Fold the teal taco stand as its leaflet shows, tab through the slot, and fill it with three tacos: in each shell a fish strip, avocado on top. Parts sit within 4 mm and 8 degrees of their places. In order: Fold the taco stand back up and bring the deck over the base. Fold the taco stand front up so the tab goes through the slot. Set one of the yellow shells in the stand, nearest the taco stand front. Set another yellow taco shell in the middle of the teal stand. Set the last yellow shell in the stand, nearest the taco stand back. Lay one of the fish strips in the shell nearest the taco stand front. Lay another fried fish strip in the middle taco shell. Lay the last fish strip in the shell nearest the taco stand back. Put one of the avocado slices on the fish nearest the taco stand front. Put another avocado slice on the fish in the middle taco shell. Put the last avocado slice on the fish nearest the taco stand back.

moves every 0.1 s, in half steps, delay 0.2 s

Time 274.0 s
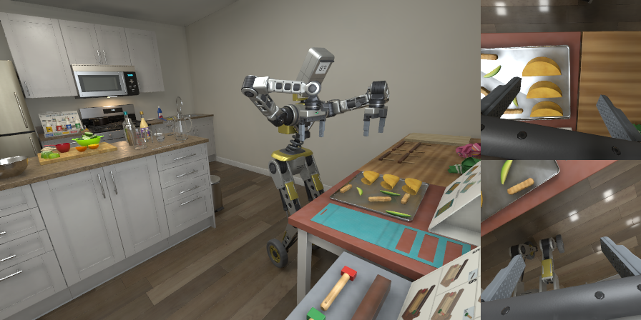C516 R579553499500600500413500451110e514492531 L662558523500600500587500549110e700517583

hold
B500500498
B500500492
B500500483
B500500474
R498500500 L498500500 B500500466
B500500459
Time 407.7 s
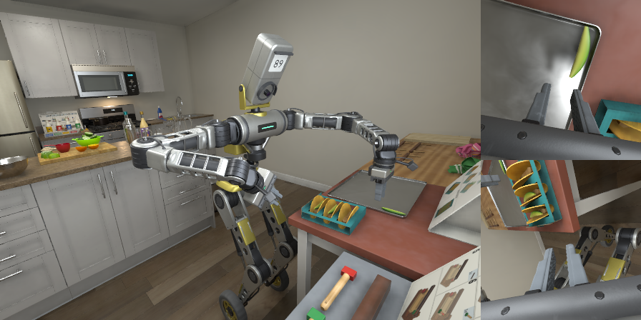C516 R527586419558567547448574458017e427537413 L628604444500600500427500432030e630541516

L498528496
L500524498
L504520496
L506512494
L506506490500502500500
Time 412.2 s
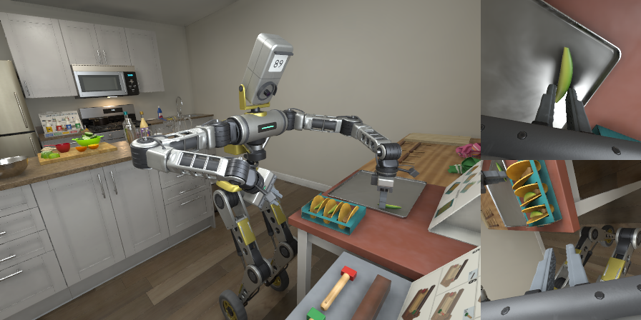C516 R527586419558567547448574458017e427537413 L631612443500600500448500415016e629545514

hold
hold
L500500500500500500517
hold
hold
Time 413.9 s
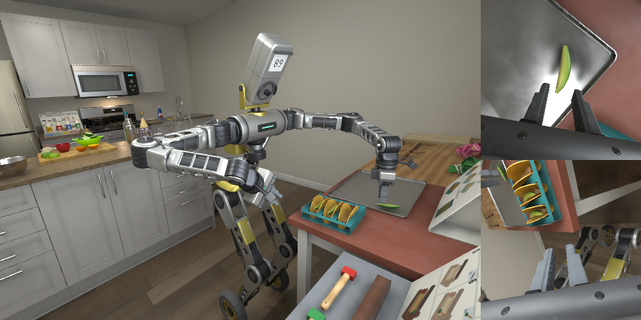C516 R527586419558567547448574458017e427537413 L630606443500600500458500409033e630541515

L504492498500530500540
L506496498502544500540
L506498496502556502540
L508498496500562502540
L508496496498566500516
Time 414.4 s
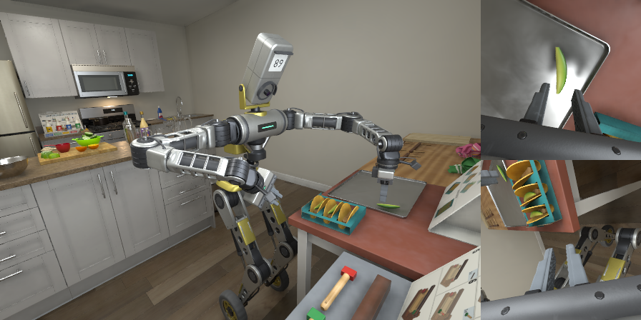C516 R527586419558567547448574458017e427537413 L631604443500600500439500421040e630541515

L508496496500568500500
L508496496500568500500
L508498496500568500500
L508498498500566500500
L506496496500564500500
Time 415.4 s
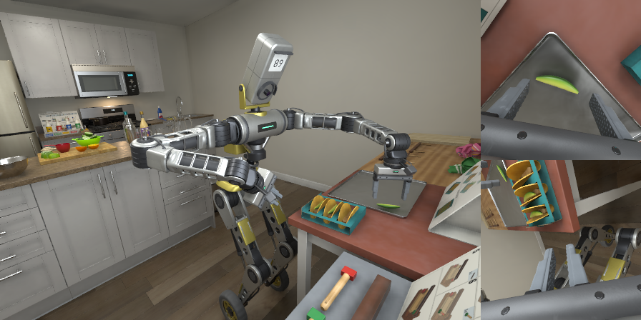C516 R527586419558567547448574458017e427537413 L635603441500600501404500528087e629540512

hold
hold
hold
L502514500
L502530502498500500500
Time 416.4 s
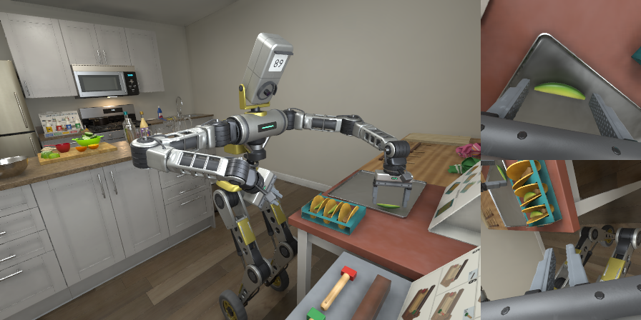C516 R527586419558567547448574458017e427537413 L636610441500600500407500538087e628544512

hold
hold
L500500500500500500497
L500500500500500500496
hold
L498500500500500500497
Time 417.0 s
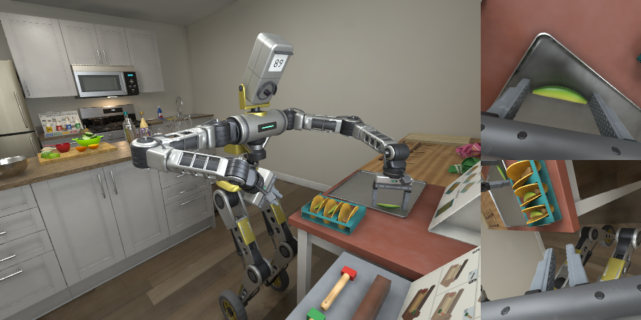C516 R527586419558567547448574458017e427537413 L636612441500600500407500537083e628545512

hold
L500500500500500500497
hold
L500500500500500500497
hold
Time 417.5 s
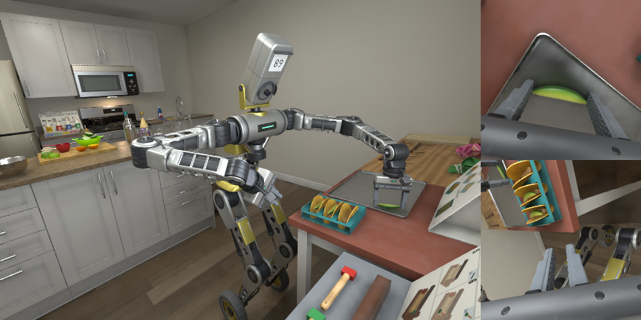C516 R527586419558567547448574458017e427537413 L636612441500600500407500537077e628545512

hold
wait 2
L500482500
L498464498500498500500
L490456496500488500500
L480456493500476500500
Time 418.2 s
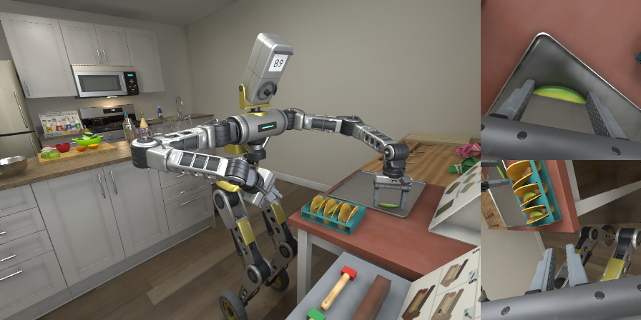C516 R527586419558567547448574458017e427537413 L636611441500600500407500537074e628544512

L468448487500464500500
L453444484500454500500
L435456478500448500500
L423476473500442500500e487480470
L415490469500438502500
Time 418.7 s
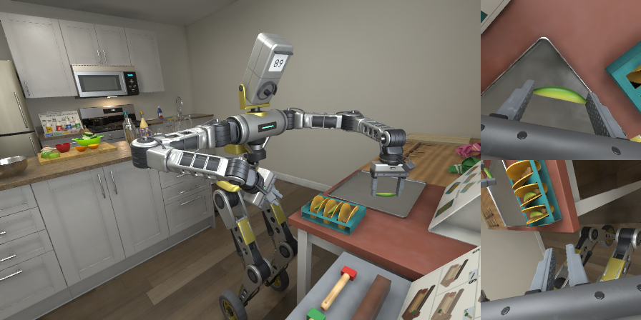C516 R527586419558567547448574458017e427537413 L629597438500600500401500512074e628538511

L411498469500438502500
L409502469500440500500
L413502469500442500500
L425500475500450500500
L439500480500460500500
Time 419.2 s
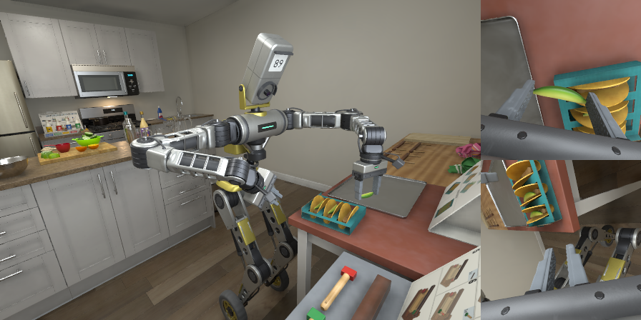C516 R527586419558567547448574458017e427537413 L605594430500600500410500457074e622536500

L457500485500472502500
L472500489500480502500
L486500494
hold
hold
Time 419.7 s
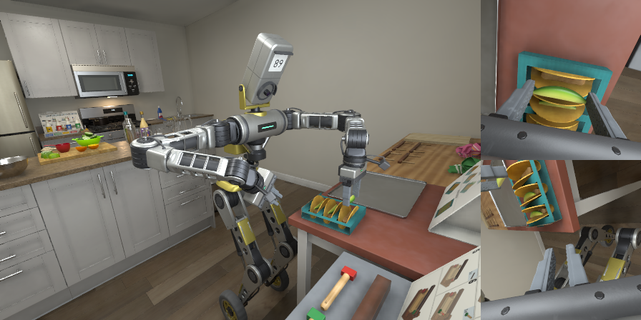C516 R527586419558567547448574458017e427537413 L591594425500600500429500430074e616536492

L500516500500500500500
L500530498500498498500
L500540498
L500542500
L500538500
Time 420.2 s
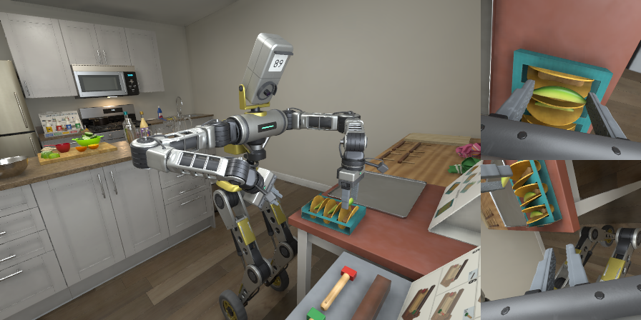C516 R527586419558567547448574458017e427537413 L590597424500600500431500428074e616537492

L500530500
L500522500
L500514500
L500508500
hold
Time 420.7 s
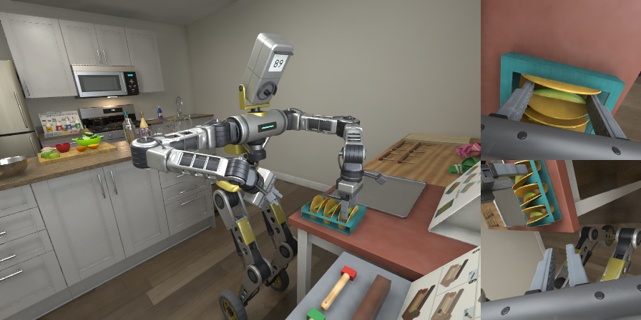C516 R527586419558567547448574458017e427537413 L590607424500600500431500428074e615542491

hold
R500500500500500500540 L500500500500500500514
R500500500500500500540
R500500500500500500540
R500500500500500500533
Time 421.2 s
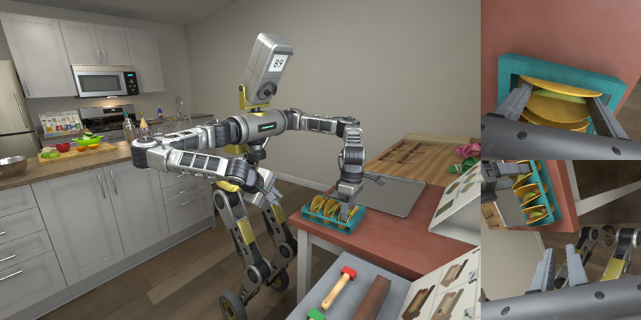C516 R527586419558567547448574458017e427537413 L590608424500600500431500428078e615543491

hold
hold
L500496500
L500480500
L500460500
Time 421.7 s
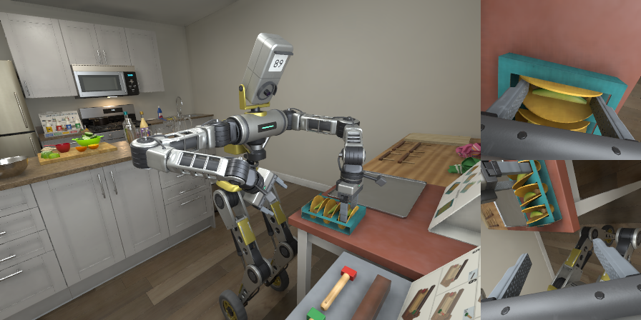C516 R527586419558567547448574458090e427537413 L590608424500600500431500428088e615543491

L502446502
L502438504
L510438514
L523442527
L540444545
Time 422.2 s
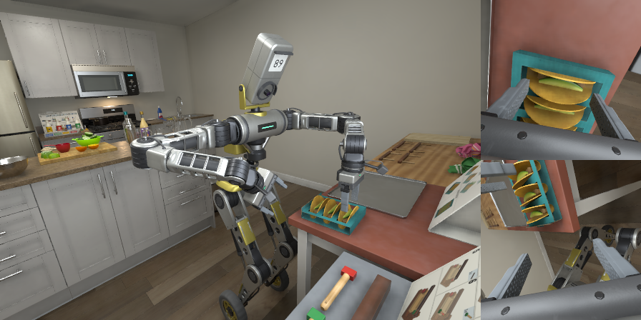C516 R527586419558567547448574458090e427537413 L590596425500600500431500428088e616537492

L550444558
L554446564
L552448560
L542458549
L529472535
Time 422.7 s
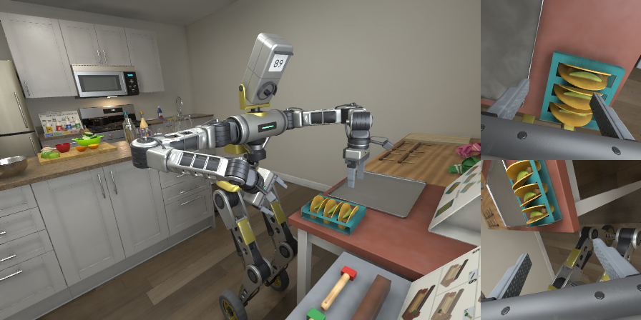C516 R527586419558567547448574458090e427537413 L601581437500600499431500427088e625529505

L515486518
hold
hold
hold
hold
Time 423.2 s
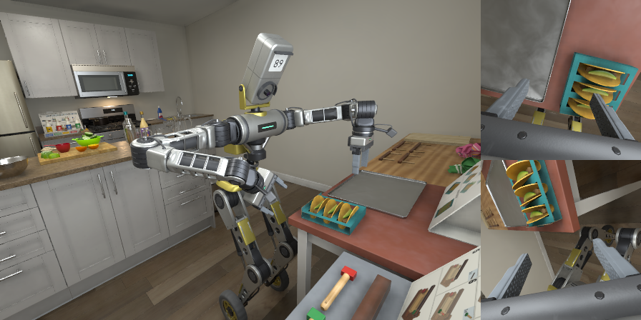C516 R527586419558567547448574458090e427537413 L607574446500600500431500428088e629527514

hold
hold
R500498502
hold
hold
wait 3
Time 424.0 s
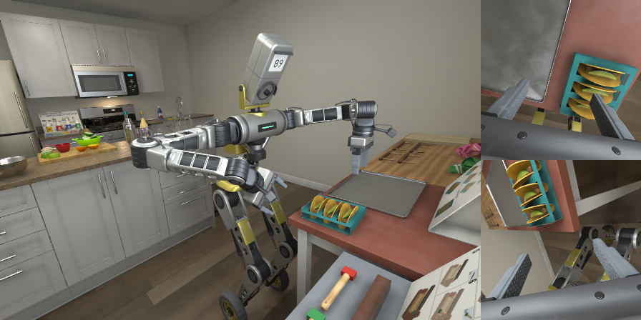C516 R527586419558567547448574458090e427537413 L607574445500600500431500428088e629527514

hold
hold
hold
hold
hold
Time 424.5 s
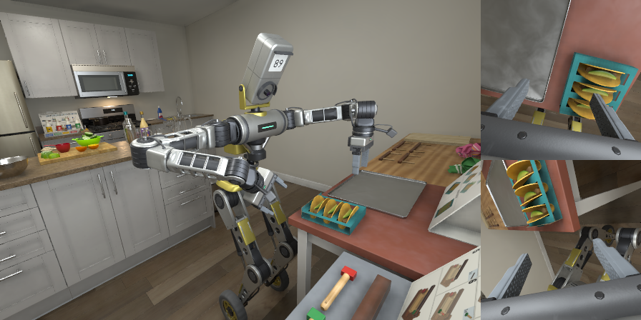C516 R527586419558567547448574458090e427537413 L607574445500600500431500428088e629527514

done
